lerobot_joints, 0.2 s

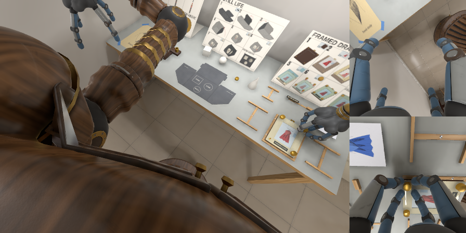R joints 70 80 -103 99 77 -79 -93, 637 -468 38, 0 0 -100, -56 83 0, 34, tips 0 -27 179, 27 0 179, 1 26 179, -27 0 179. L joints -2 80 67 106 -86 -115 -11, 501 639 317, 0 0 -100, 0 -100 0, 195, tips 0 110 179, 110 0 179, 0 -110 179, -110 0 179. Torso joints 319. Base. Camera 92 27 742, 38 20 -90, 45 -89 0
{"right_j1.pos": 70.5, "right_j2.pos": 79.9, "right_j3.pos": -102.8, "right_j4.pos": 99.3, "right_j5.pos": 77.4, "right_j6.pos": -79.0, "right_j7.pos": -92.7, "right_grip.pos": 17, "right_thumb_x.pos": 0.0, "right_thumb_y.pos": -27.0, "right_thumb_z.pos": 179.1, "right_index_x.pos": 27.0, "right_index_y.pos": -0.2, "right_index_z.pos": 178.6, "right_middle_x.pos": 0.6, "right_middle_y.pos": 26.4, "right_middle_z.pos": 178.6, "right_ring_x.pos": -26.5, "right_ring_y.pos": 0.1, "right_ring_z.pos": 178.9, "left_j1.pos": -2.2, "left_j2.pos": 79.7, "left_j3.pos": 67.2, "left_j4.pos": 105.8, "left_j5.pos": -85.6, "left_j6.pos": -114.6, "left_j7.pos": -10.6, "left_grip.pos": 100, "left_thumb_x.pos": 0.0, "left_thumb_y.pos": 109.7, "left_thumb_z.pos": 178.9, "left_index_x.pos": 109.7, "left_index_y.pos": 0.0, "left_index_z.pos": 178.9, "left_middle_x.pos": 0.0, "left_middle_y.pos": -109.8, "left_middle_z.pos": 178.8, "left_ring_x.pos": -109.8, "left_ring_y.pos": 0.0, "left_ring_z.pos": 178.8, "t1.pos": 319.3, "forward.pos": 0.0, "left.pos": 0.0, "turn_left.pos": 0.0}

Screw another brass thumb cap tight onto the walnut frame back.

{"right_j1.pos": 70.1, "right_j2.pos": 81.4, "right_j3.pos": -104.2, "right_j4.pos": 99.2, "right_j5.pos": 78.7, "right_j6.pos": -77.3, "right_j7.pos": -116.0, "right_grip.pos": 17, "right_thumb_x.pos": 0.0, "right_thumb_y.pos": -27.7, "right_thumb_z.pos": 178.3, "right_index_x.pos": 27.2, "right_index_y.pos": -0.6, "right_index_z.pos": 178.9, "right_middle_x.pos": 0.5, "right_middle_y.pos": 26.3, "right_middle_z.pos": 178.6, "right_ring_x.pos": -26.5, "right_ring_y.pos": 0.4, "right_ring_z.pos": 178.9, "left_j1.pos": -2.2, "left_j2.pos": 79.7, "left_j3.pos": 67.2, "left_j4.pos": 105.8, "left_j5.pos": -85.6, "left_j6.pos": -114.6, "left_j7.pos": -10.6, "left_grip.pos": 100, "left_thumb_x.pos": 0.0, "left_thumb_y.pos": 109.7, "left_thumb_z.pos": 178.9, "left_index_x.pos": 109.7, "left_index_y.pos": 0.0, "left_index_z.pos": 178.9, "left_middle_x.pos": 0.0, "left_middle_y.pos": -109.8, "left_middle_z.pos": 178.8, "left_ring_x.pos": -109.8, "left_ring_y.pos": 0.0, "left_ring_z.pos": 178.8, "t1.pos": 319.8, "forward.pos": 0.0, "left.pos": 0.0, "turn_left.pos": 0.0}
